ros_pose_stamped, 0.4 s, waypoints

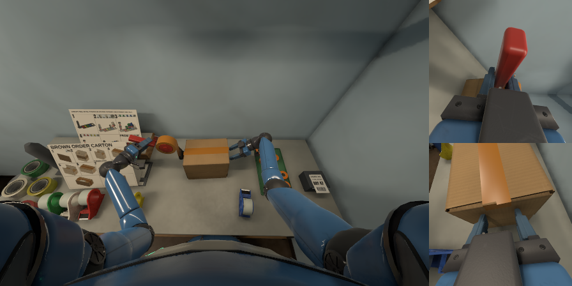R 605 -103 156, -1 79 -62, 100 1 1, 60. L 593 363 285, 87 -43 -23, 1 -46 89, 26. Base. Head 0 52. Camera 106 0 904, 61 0 -79, 0 -100 0
right_pose: {position: {x: 0.6052, y: -0.1030, z: 0.1556}, orientation: {x: -0.630, y: -0.642, z: -0.309, w: 0.310}}
right_gripper: {position: 0.0600}
left_pose: {position: {x: 0.5929, y: 0.3633, z: 0.2855}, orientation: {x: 0.738, y: 0.265, z: 0.431, w: 0.446}}
left_gripper: {position: 0.0264}
base: {forward: 0.0000, left: 0.0000, turn_left: 0.000}
head: {pan: 0.000, tilt: 0.909}

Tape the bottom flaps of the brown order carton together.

right_pose: {position: {x: 0.6049, y: -0.1025, z: 0.1562}, orientation: {x: -0.630, y: -0.641, z: -0.309, w: 0.310}}
left_pose: {position: {x: 0.5921, y: 0.3759, z: 0.2514}, orientation: {x: 0.677, y: 0.320, z: 0.396, w: 0.532}}
left_gripper: {position: 0.0000}
base: {forward: 0.0000, left: -0.0001, turn_left: 0.000}
